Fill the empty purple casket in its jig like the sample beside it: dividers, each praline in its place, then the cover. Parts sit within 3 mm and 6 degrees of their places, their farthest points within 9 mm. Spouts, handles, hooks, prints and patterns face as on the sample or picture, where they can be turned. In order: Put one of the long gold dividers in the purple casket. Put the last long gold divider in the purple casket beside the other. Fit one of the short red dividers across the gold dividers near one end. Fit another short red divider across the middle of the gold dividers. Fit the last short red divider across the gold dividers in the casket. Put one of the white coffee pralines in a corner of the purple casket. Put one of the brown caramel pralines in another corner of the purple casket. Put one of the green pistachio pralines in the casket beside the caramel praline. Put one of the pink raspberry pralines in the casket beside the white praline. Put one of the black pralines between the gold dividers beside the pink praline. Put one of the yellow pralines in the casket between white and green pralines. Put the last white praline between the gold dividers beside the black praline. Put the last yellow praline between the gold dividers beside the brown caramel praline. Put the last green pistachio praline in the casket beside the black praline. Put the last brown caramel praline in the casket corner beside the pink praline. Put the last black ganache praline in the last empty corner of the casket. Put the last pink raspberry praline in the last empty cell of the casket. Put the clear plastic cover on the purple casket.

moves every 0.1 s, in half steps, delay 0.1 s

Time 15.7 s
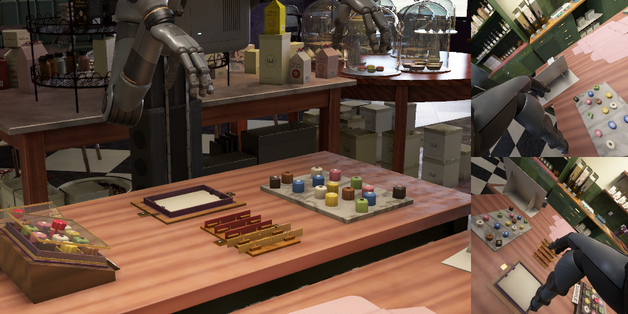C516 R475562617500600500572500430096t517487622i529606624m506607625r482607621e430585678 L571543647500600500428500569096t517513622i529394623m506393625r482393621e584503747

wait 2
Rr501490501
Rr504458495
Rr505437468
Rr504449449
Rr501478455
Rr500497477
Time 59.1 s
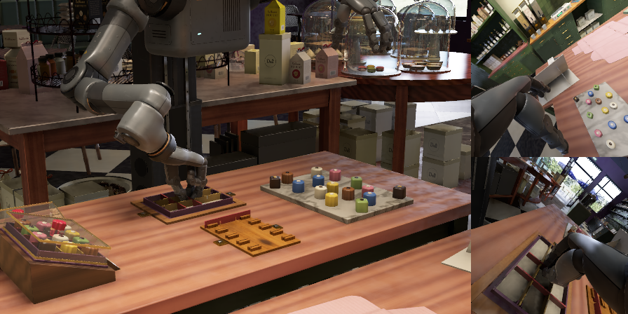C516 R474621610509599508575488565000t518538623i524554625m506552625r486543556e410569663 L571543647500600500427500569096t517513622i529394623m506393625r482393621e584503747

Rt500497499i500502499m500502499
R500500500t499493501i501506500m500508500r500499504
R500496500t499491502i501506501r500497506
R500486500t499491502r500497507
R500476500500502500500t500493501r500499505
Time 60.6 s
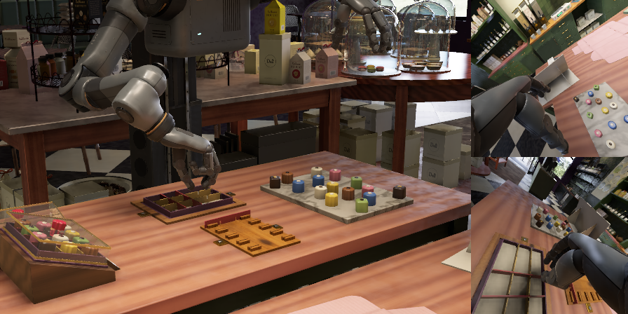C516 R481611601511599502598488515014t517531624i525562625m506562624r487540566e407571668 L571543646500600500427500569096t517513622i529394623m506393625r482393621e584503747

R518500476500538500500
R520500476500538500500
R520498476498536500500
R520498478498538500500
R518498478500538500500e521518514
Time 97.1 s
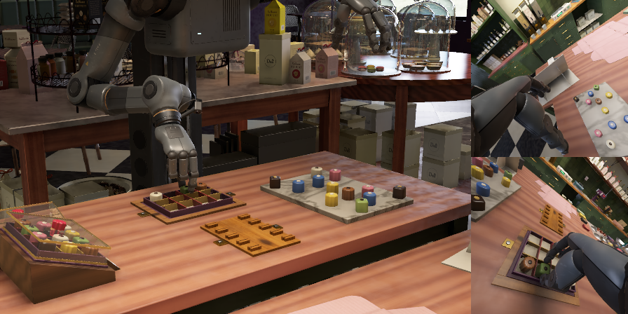C516 R472618619501600498537498407014t516525624i525566625m506544566r487541559e402580709 L571543647500600500427500569096t517513622i529394623m506393625r482393621e584503747

Rm500500506r500500505
Ri500499500m500500504r500500504 L500500502t500498501i500502501m500503500r500503500
L503500512t500492502i499508501m500508500r501508500
R500496500 L506502523t500489501i499511501m500512500r501512500
R500488500 L511506547t500490501i499511500m500512500r501512500
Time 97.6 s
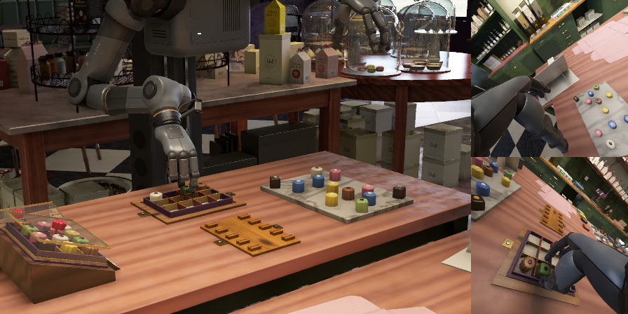C516 R472618619501600498537498407019t516522624i526571625m506543574r487540566e402580709 L571544647500600500427500569096t517510623i529398625m506397625r482397621e585503748

R502474502 L517508569t500488500i499511500m500512500r501512500
R508454501 L523510586t500488500i499512500m500512500r501512500
R518440500m500500501 L526510598t500489500i499512500m500512500r501512500
R548448497 L526512602t500489500i499512500m500512500r501512500
R580464494502498500500 L526512600t500490500i499512500m500512500r501512500
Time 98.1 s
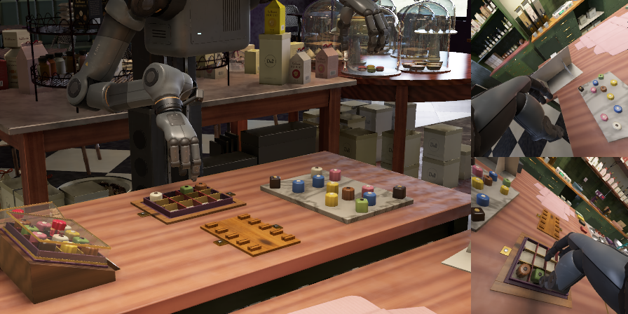C516 R474609619501600498537497407019t516522624i526571625m506543574r487540566e403580706 L576546667501600500427501569058t517491624i527417625m506416625r484417621e591503767

R600482490 L528512600t500490500i500505500m500505500r500505500
R605494490500496502500 L528512600t500493500i500504500m500505500r500505500
R606498492 L528512602t500495499i500505499m500503499r500502500
R606496492 L526512602t499500500i500502500m500502500
R608496491500496498500 L524512602t500497500i500502500m500501500
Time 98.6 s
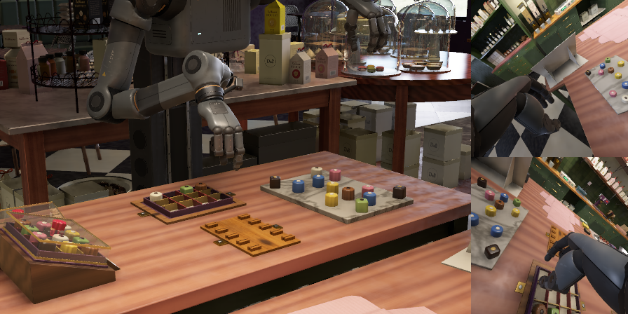C516 R499604617500600499539499408019t516522624i526571625m506543575r487540566e421586690 L583550694501600500427501569033t517478624i526429625m506428624r485428621e590501797

R606498492 L524512598t501489498i500505499m500503500
R606500492 L525510590t500499500i500499500m500501500
R606498492498498500500 L522508576
R605498490498496500500 L515506553
R607498489500496498500e579478464 L509504533m500499500
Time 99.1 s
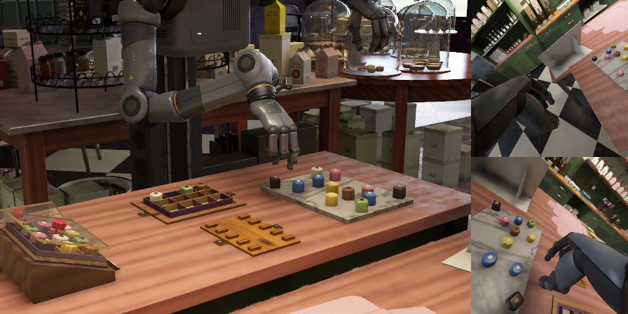C516 R529603614500600498541498409019t516522624i526571625m506543575r487540566e444586679 L589552719501600500428501569028t517475623i526430624m506430624r485428621e574493824

R605500490 L503502514
R606500492500496498500e574464460
R608498491e572454457
R603500490e570448457
R588508493500498498500e559452468
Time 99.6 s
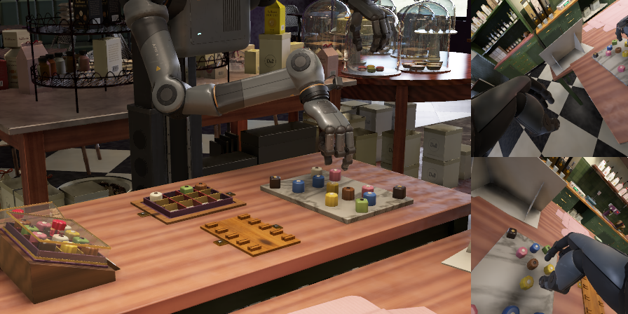C516 R555603612500600499544499410019t516522624i526571625m506543575r487540566e465577668 L590553723500600500428500569031t517477624i526429625m506429624r485428621e570491828

R564518494e547464483
R534524497e523482494
R510526499e502496496
R498518498e494500497
Re496502498
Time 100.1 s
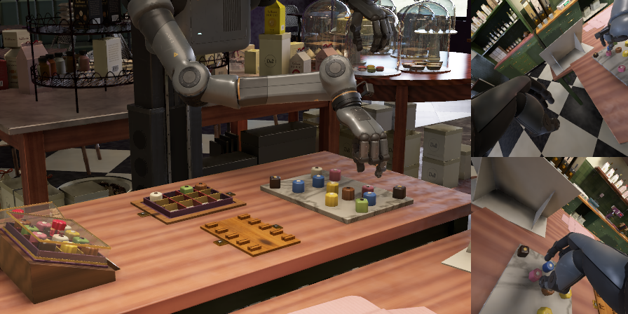C516 R573607611501600498545498411019t516522624i526571625m506543575r487540566e476568663 L590553723500600500427500569031t517477624i526429625m506429624r485428621e570491828

R498500500500500500500
R500500502
R500502502
R500510502
R498522502500502500500 L500500500
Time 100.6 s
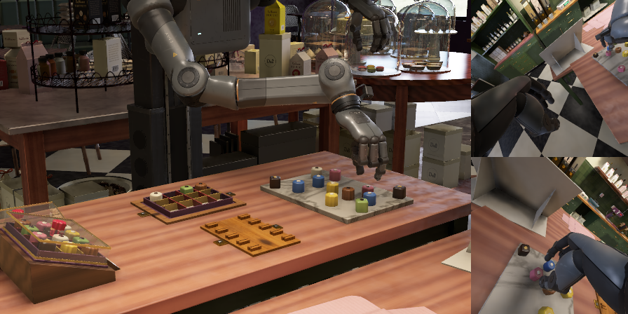C516 R572608611501600498545498411019t516522624i526571625m506543575r487540566e475569663 L590553723500600500428500569031t517477624i526429625m506429624r485428621e570491828

R498532500
R500534500t501503500i500497500
R500528500t500505500i499495500
R500518500t500505500i499495500e497496494
R500510500t500505500i499494500e497496490
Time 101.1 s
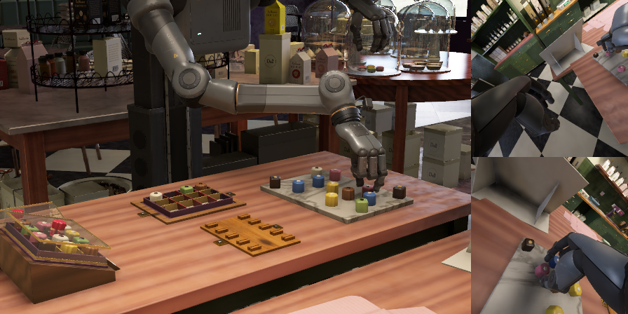C516 R572616611501600498544498410015t517524624i525568625m506543575r487540566e475569665 L590553723500600500427500569031t517477624i526429625m506429624r485428621e570491828

Rt500504500i499494500
Rt501502499i500497499m500500499
Rt501506498i500494497m500500497r500500498
Rr500500497
Rt501508499i500493499m500500497
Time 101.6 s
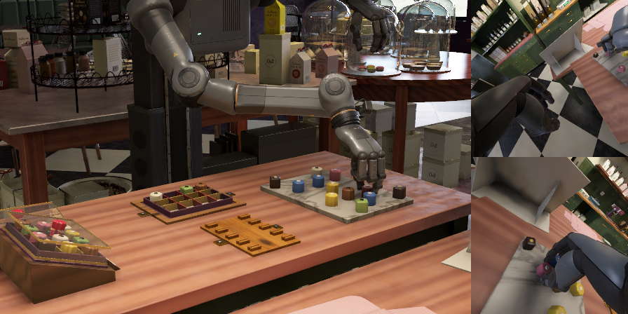C516 R572617611501600498544498410010t516527623i525564625m506543574r487540566e475569664 L590553723500600500428500569031t517477624i526429625m506429624r485428621e570491828

Rt501507499m500500497r500500497
Rm500500497r500500497
R498498500i499493498m500500497r500500497
R500488500
R498476500m500500497r500501498
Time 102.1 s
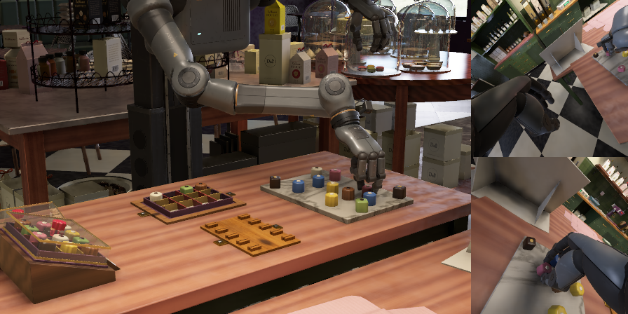C516 R572617611501600498544498410009t516528623i525563625m506544569r487540561e475569664 L590553723500600500427500569031t517477624i526429625m506429624r485428621e570491828

R486458499
R466450497500498500500
R433464493500490500500m500501498r500501499
R402488490500484502500
R388500489500480502500
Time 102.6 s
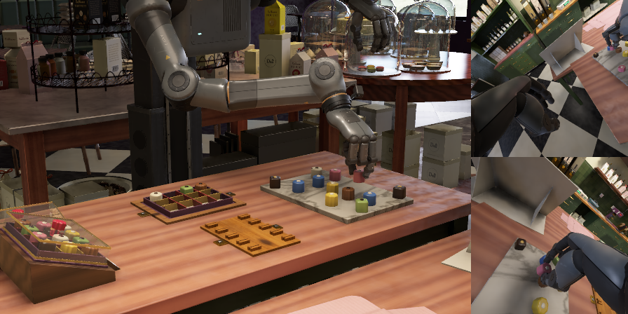C516 R565607610501600498547498412009t516528623i525562625m506544566r487541559e467572662 L590553724500600500427500569031t517477624i526429625m506429624r485428621e570491828

R386500487500478500500
R388500489502476500500e383506496
R386500489502476502500e383496497
R388500489500478502500e388490503
R388500489500478500500
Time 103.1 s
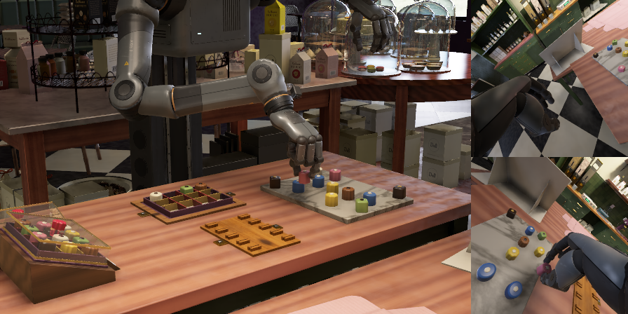C516 R535607607501600498564498423009t516528623i525562625m506545565r487542558e436576661 L590553723500600500428500569031t517477624i526429625m506429624r485428621e570491828

R390500489502478500500
R388500489502478500500
R390500489502478500500
R391498491500476502500
R390498489500476502500
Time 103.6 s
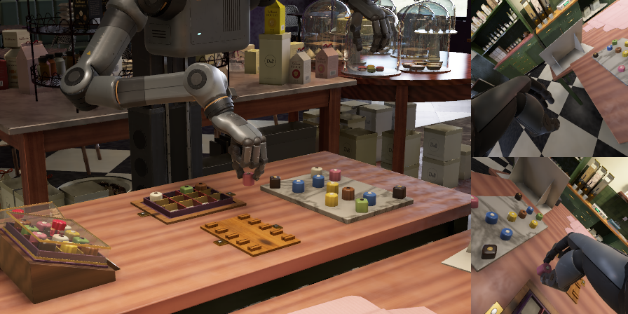C516 R504607604502600499578497438009t516528623i525562625m506545565r487542558e407569665 L590553723500600500428500569031t517477624i526429625m506429624r485428621e570491828

R388500489502478500500
R390500489502478500500
R393500491500478500500
R401502492500484500500
R417508492502490502500
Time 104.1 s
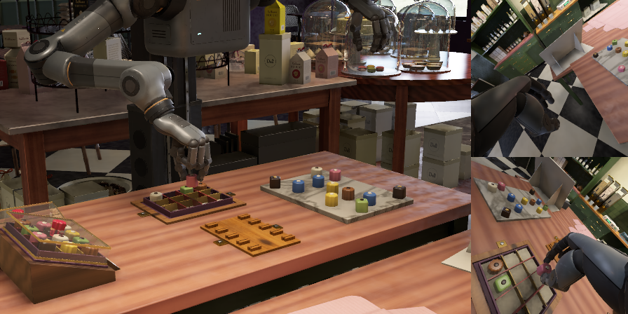C516 R477606601502600498589497454009t516528623i525562625m506545565r487542558e386553672 L590553723500600500428500569031t517477624i526429625m506429624r485428621e570491828

R449516493502494502500
R480522498
R496518500
hold
hold
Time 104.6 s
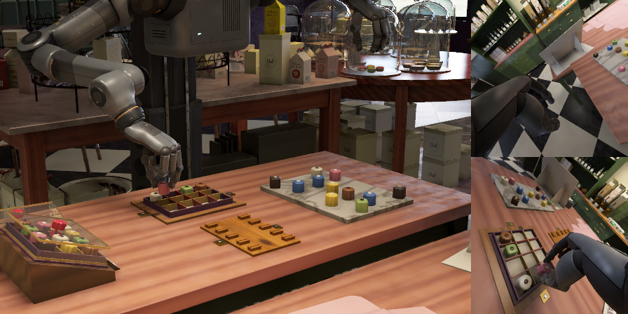C516 R462610600502600499592498461009t516528623i525562625m506545565r487542558e382550676 L590553723500600500427500569031t517477624i526429625m506429624r485428621e570491828

hold
R502506498
R502516496
R502522496
R500526500
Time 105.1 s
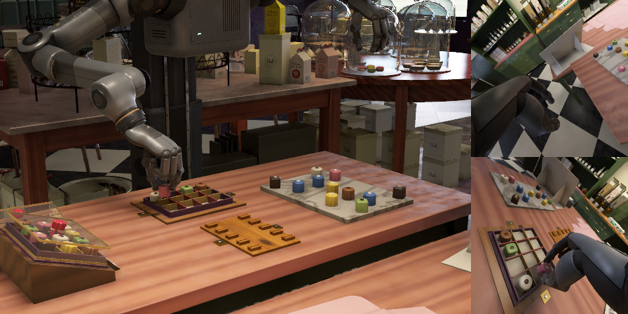C516 R462612600502600499592498461009t516528623i525562625m506545565r487542558e382551675 L590553723500600500427500569031t517477624i526429625m506429624r485428621e570491828

R500522500498500500500
R500514500t502505499i500496499
R500508500t501502500i500499500
R500506500t500499500i500501500
Rt500499500i500501500
